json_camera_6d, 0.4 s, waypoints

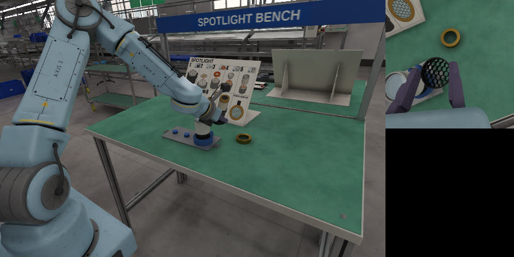R 107 -30 743, 65 30 69, 62 31 -72, 46. Base. Camera 457, -8 -89 -46
{"arm": {"position": [0.107, -0.030, 0.743], "rotation": [0.431, -0.902, -0.019, 0.621, 0.312, -0.719], "gripper": 0.046}, "base": [0.000, 0.000, 0.000]}

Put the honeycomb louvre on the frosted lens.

{"arm": {"position": [0.049, -0.061, 0.788], "rotation": [0.425, -0.905, -0.013, 0.629, 0.306, -0.715], "gripper": 0.040}, "base": [0.000, 0.000, 0.000]}
